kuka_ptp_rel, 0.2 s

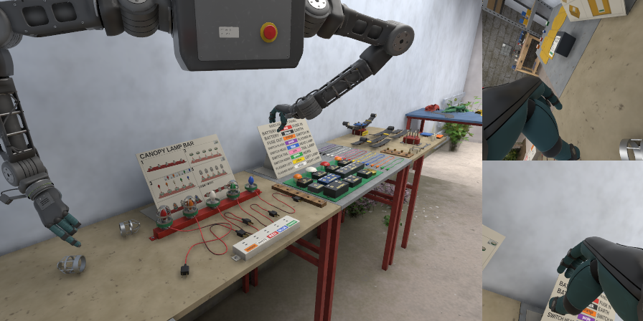R joints -35 82 -37 135 -71 -55 122, 318 -272 326, 57 10 -82, 80 15 58, 42, tips 15 18 124, 24 75 126, 6 75 125, -10 40 66. L joints -33 88 -56 90 -46 45 -37, -42 487 152, 12 -45 -89, 96 28 -2, 46, tips 15 -5 125, 15 -89 126, 6 -44 74, -10 -40 66. Torso joints 670. Base. Camera -821 251 588, 90 -28 -32, -31 -95 -2

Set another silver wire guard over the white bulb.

R: GRIP(41.6)
L: PTP_REL {A1 4.31, A2 -4.07, A3 1.78, A4 -5.41, A5 -12.82, A6 7.45, A7 -1.38}
L: GRIP(46.0)
